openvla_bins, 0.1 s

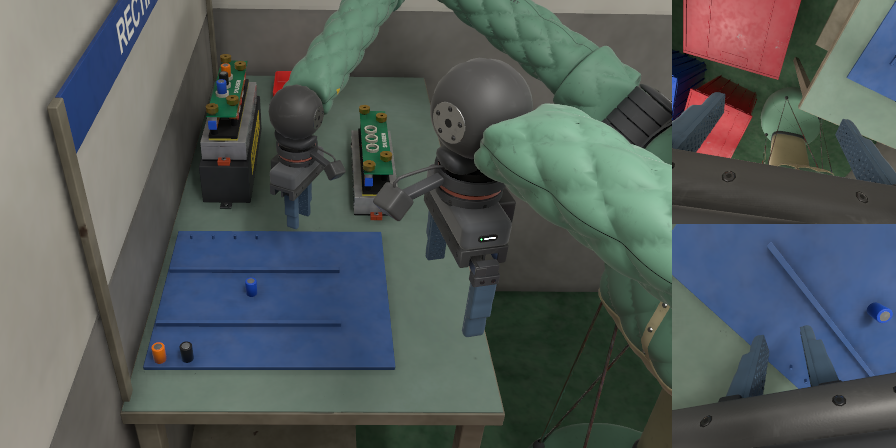R -67 -16 1280, -1 79 61, -45 54 -71, 33. L 125 64 754, -1 79 61, -21 -60 78, 110. Base. Camera 876, 2 -79 -61

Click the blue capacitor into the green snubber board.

114 143 119 128 115 118 76 128 128 128 128 128 128 255 128 128 128
